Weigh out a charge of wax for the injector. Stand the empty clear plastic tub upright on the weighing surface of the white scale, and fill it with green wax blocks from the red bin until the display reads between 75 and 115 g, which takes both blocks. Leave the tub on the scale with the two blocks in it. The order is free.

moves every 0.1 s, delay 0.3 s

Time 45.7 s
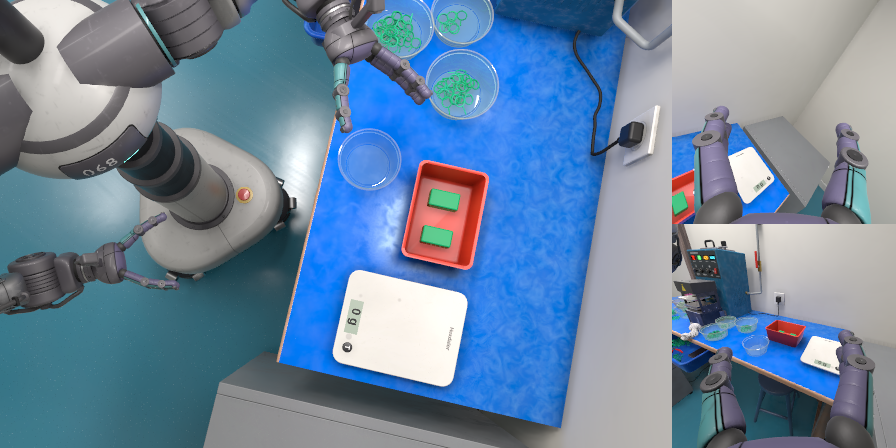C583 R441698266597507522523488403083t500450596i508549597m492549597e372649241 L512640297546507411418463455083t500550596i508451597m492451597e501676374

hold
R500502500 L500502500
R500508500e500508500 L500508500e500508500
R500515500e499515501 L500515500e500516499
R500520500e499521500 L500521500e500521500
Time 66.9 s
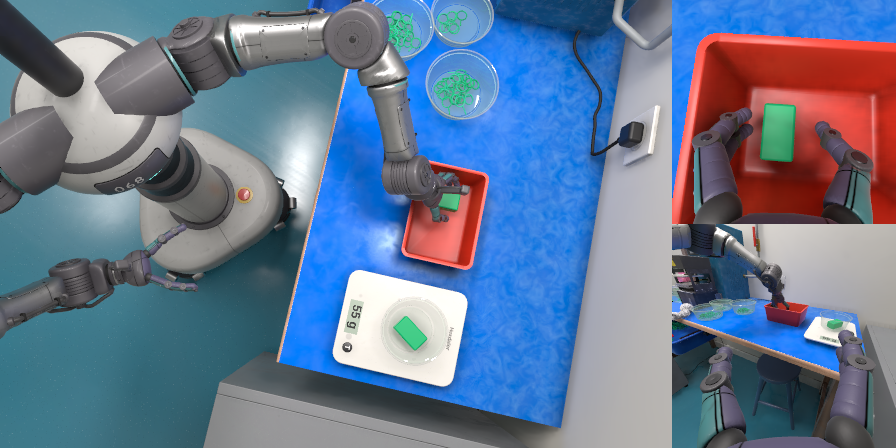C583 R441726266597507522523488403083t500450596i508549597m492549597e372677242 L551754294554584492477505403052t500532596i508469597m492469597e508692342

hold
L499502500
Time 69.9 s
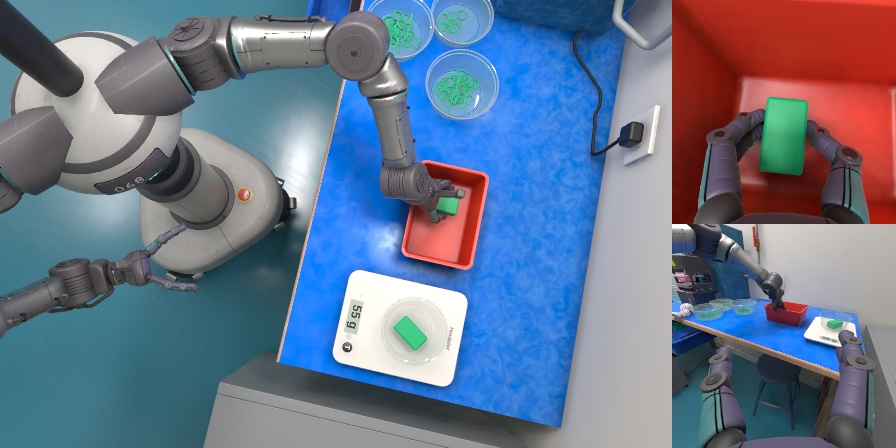C583 R441726266597507522523488403083t500450596i508549597m492549597e372677242 L551760294554584492478505403030t500522597i508481597m492481597e508694340

L499494497500501500500i500509498m500509498
L498487493500502500500t500489497
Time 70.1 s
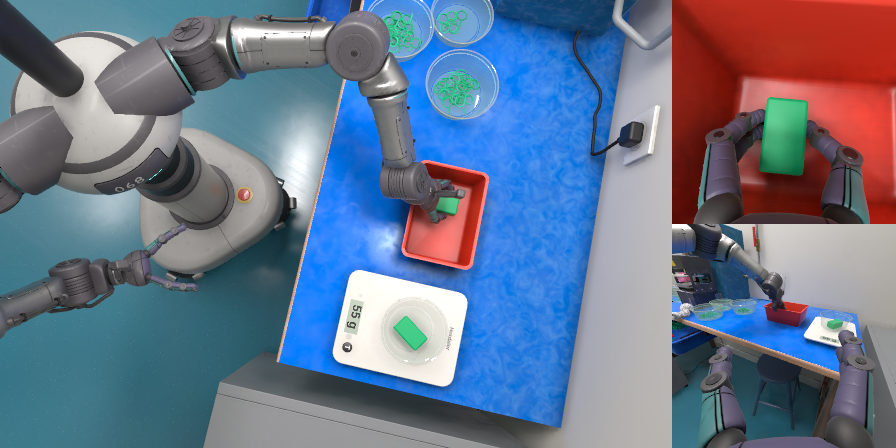C583 R441726266597507522523488403083t500450596i508549597m492549597e372677242 L551760294554584492478505403028t500520596i508481596m492481597e508694340

L496477487500504500500
L494469481500506500500
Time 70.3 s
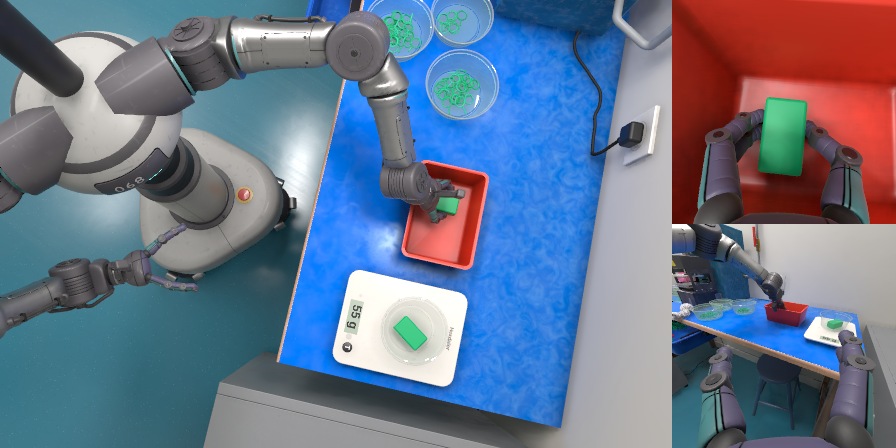C583 R441726266597507522523488403083t500450596i508549597m492549597e372677242 L551759293554584492477505403028t500520596i508481596m492481597e508694340

L491466473500508500500
L490468466500510500500
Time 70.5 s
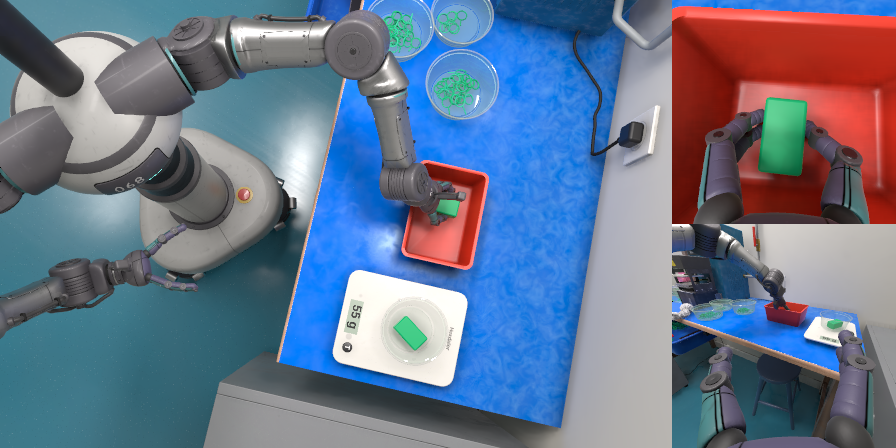C583 R441726266597507522523488403083t500450596i508549597m492549597e372677242 L550755291554584490474505403028t500520596i508481596m492481597e508692339

L489474460500512500500
L487482457500513500500
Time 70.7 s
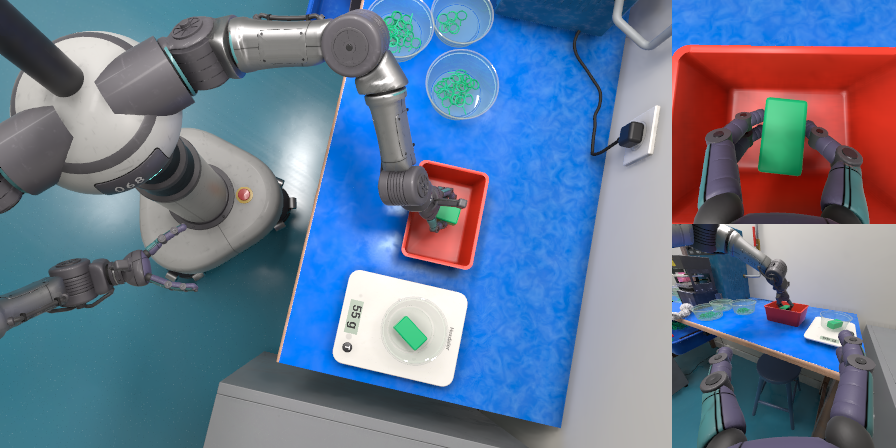C583 R441726266597507522523488403083t500450596i508549597m492549597e372677242 L548747285553584487469505405028t500520596i508481596m492481597e507688337

L486489454500514500500
L486496453500515500500
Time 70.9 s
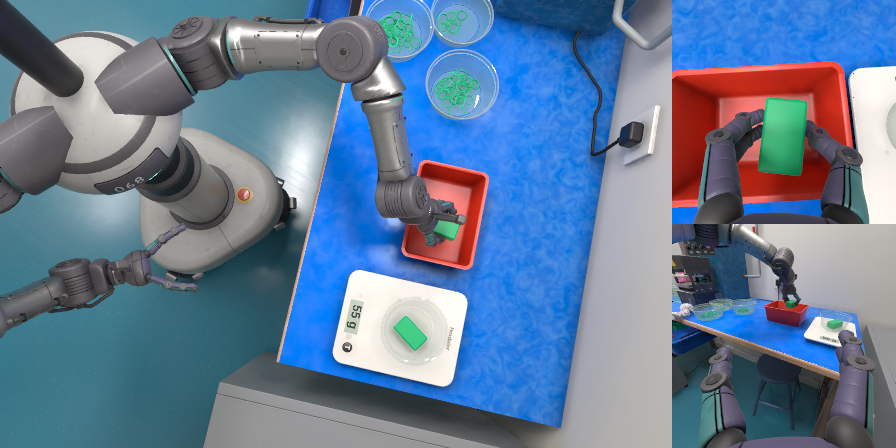C583 R441726266597507522523488403083t500450596i508549597m492549597e372677242 L546741276552584483460505408028t500520596i508481596m492481597e505686332

L486500453500515500500
L486502453500514500500
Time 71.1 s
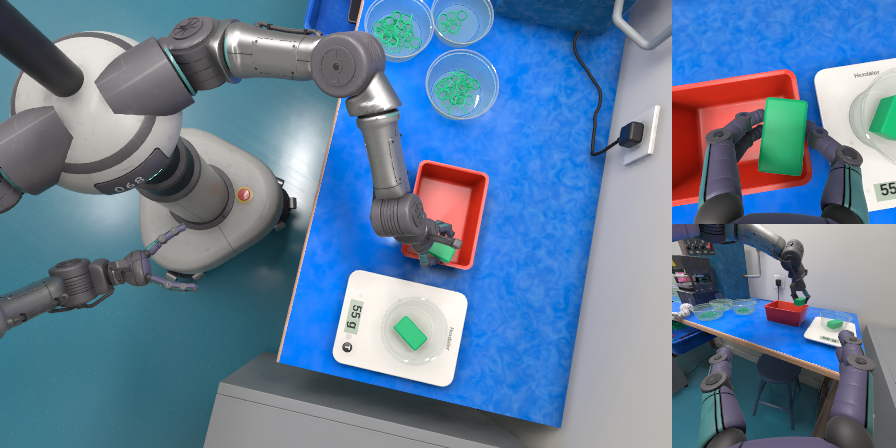C583 R441726266597507522523488403083t500450596i508549597m492549597e372677242 L543739266550584477451505413028t500520596i508481596m492481597e504686326

L487504455500513500500
L488505459499512500500
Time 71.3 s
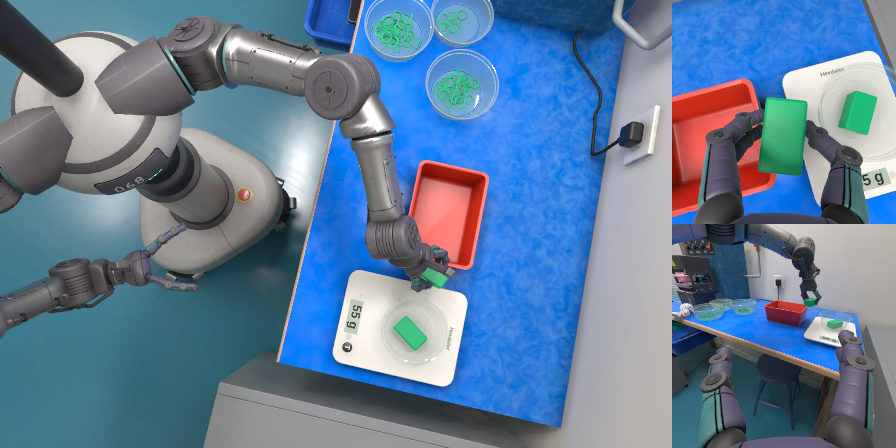C583 R441726266597507522523488403083t500450596i508549597m492549597e372677242 L539739255547584472441506419028t500520596i508481596m492481597e501688318

L491505469499510500500
L495504479500507500500
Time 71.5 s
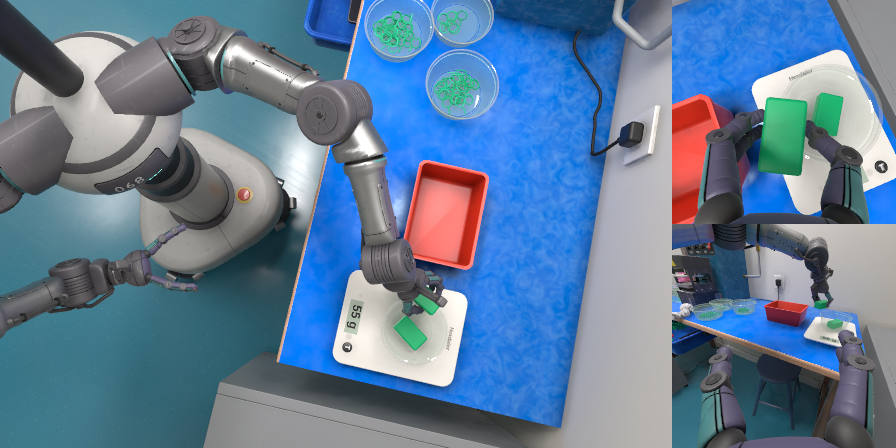C583 R441726266597507522523488403083t500450596i508549597m492549597e372677242 L536740245543584467433506426028t500520596i508481596m492481597e498692310

L498502490
L499500497
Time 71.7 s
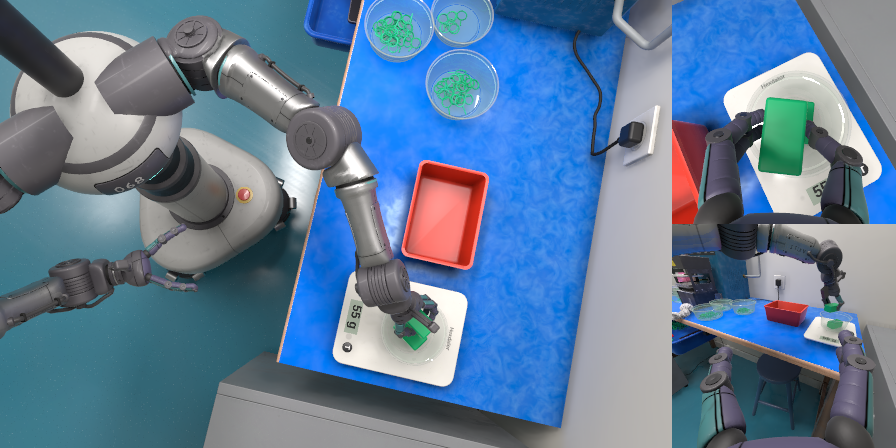C583 R441726266597507522523488403083t500450596i508549597m492549597e372677242 L534741237541584463427505431028t500520596i508481596m492481597e495697304

hold
hold
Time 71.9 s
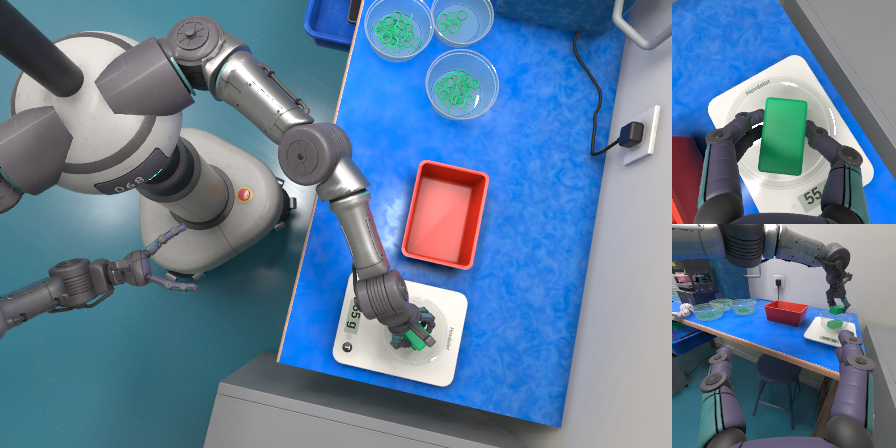C583 R441726266597507522523488403083t500450596i508549597m492549597e372677242 L533742235539584463426505433028t500520596i508481596m492481597e492699301

L501509500
L502518500
L501518500
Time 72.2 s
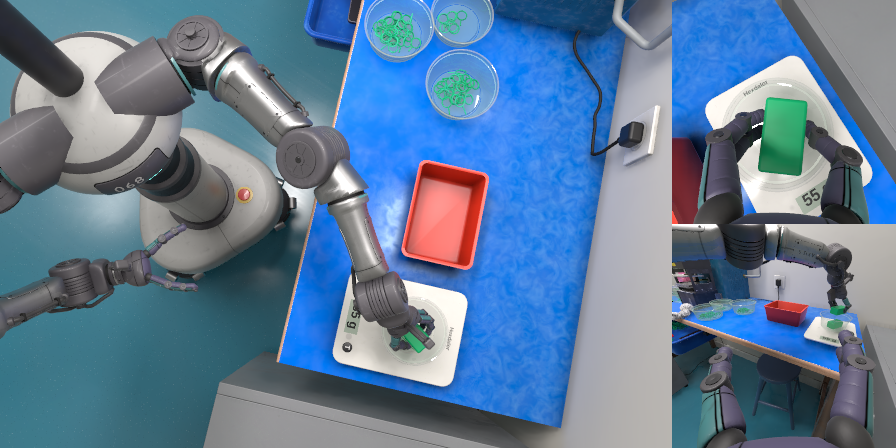C583 R441726266597507522523488403083t500450596i508549597m492549597e372677242 L533742235540584462426505433028t500520596i508481596m492481597e492699300

L500513500
L500507501
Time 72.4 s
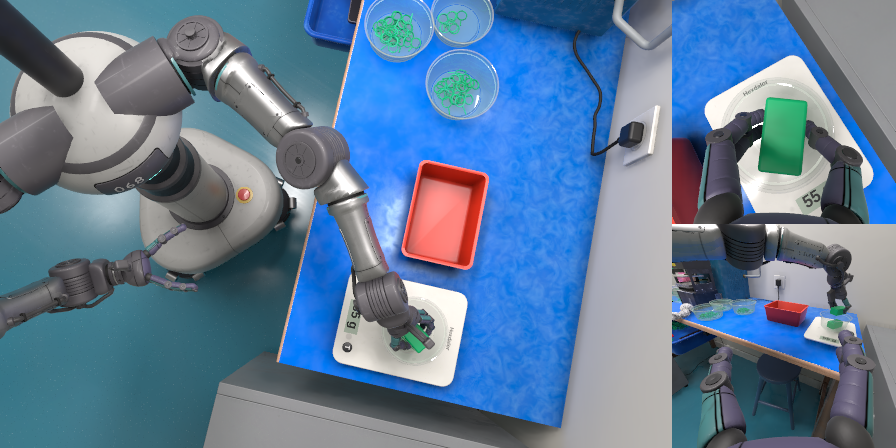C583 R441726266597507522523488403083t500450596i508549597m492549597e372677242 L534744235540584462426505433028t500520596i508481596m492481597e492702300

L500502501
hold
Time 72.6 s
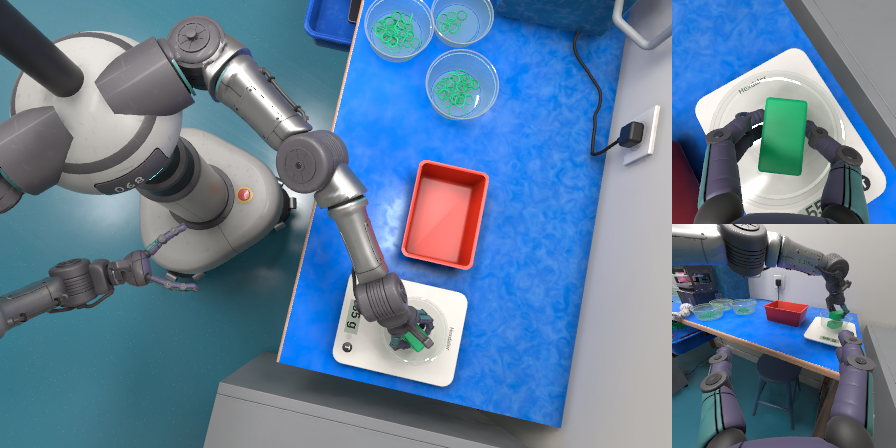C583 R441726266597507522523488403083t500450596i508549597m492549597e372677242 L534748235540584462426505433028t500520596i508481596m492481597e492704299

hold
L500499500t500494499i500505499m500505499
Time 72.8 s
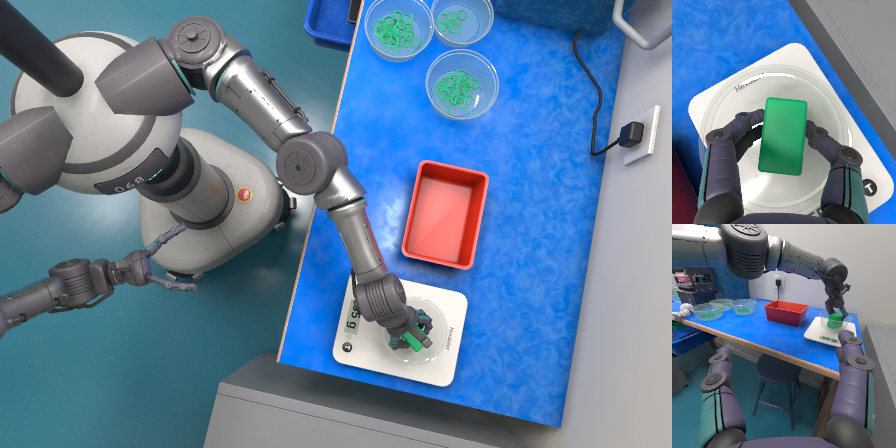C583 R441726266597507522523488403083t500450596i508549597m492549597e372677242 L534749235540584462426505433028t500520596i508481596m492481597e492704300

Lt500501500i500501500m500501500
Li500499500m500499500
L500499500
Lt500500499i500498500m500498500
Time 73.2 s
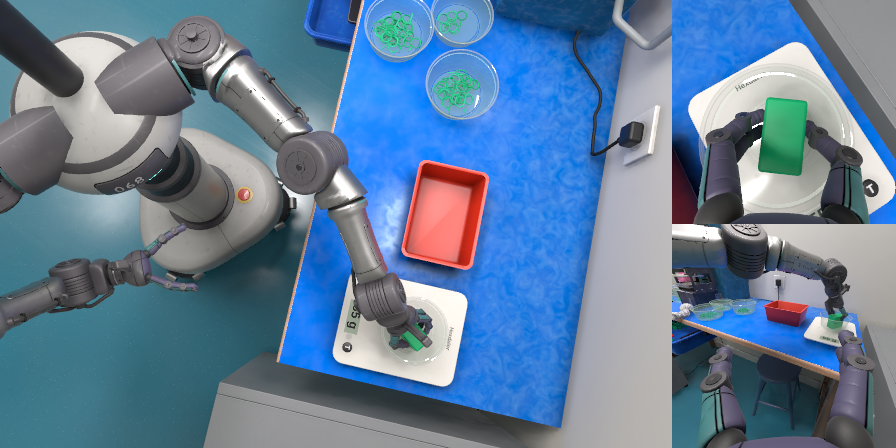C583 R441726266597507522523488403083t500450596i508549597m492549597e372677242 L534749235540584462426505433028t500520596i508481597m492481597e492704300

L500497500t500501500
L500492500t500505500i500495500m500495500
